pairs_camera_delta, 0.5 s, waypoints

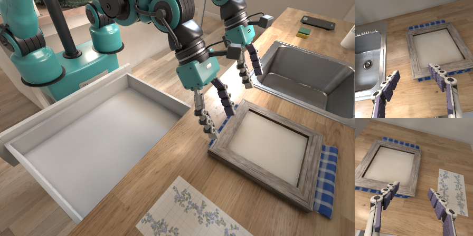R 106 7 423, 45 81 38, -58 59 -57, 80. L 240 -129 556, 45 81 38, -57 58 -58, 80. Camera 592, 6 -66 -75

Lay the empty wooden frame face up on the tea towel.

done
